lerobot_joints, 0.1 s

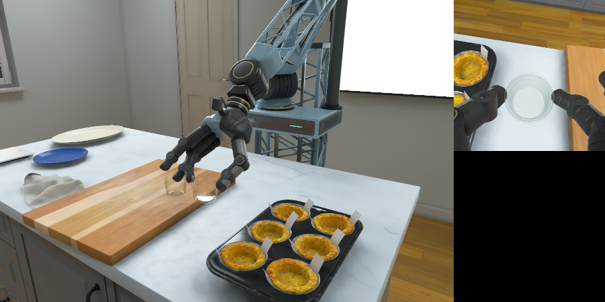R joints -60 41 -51 114 122 16 -5, 810 219 148, 71 5 -70, 10 -99 3, 57, tips 0 -41 176, 30 95 176, 0 39 178, -30 94 176. Torso joints 573. Camera 1339 657 428, -77 -56 -30, -58 81 -1
{"j1.pos": -60.0, "j2.pos": 40.6, "j3.pos": -51.5, "j4.pos": 114.4, "j5.pos": 121.5, "j6.pos": 15.6, "j7.pos": -4.6, "grip.pos": 38, "thumb_x.pos": 0.0, "thumb_y.pos": -41.3, "thumb_z.pos": 175.8, "index_x.pos": 30.3, "index_y.pos": 94.9, "index_z.pos": 175.9, "middle_x.pos": 0.0, "middle_y.pos": 39.1, "middle_z.pos": 178.2, "ring_x.pos": -30.3, "ring_y.pos": 94.5, "ring_z.pos": 175.8, "t1.pos": 573.2}

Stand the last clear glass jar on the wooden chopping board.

{"j1.pos": -56.1, "j2.pos": 41.4, "j3.pos": -53.1, "j4.pos": 114.9, "j5.pos": 120.7, "j6.pos": 20.2, "j7.pos": -6.7, "grip.pos": 27, "thumb_x.pos": 0.0, "thumb_y.pos": -30.8, "thumb_z.pos": 173.8, "index_x.pos": 30.3, "index_y.pos": 95.6, "index_z.pos": 175.8, "middle_x.pos": 0.0, "middle_y.pos": 20.6, "middle_z.pos": 173.7, "ring_x.pos": -30.3, "ring_y.pos": 94.6, "ring_z.pos": 175.8, "t1.pos": 573.2}
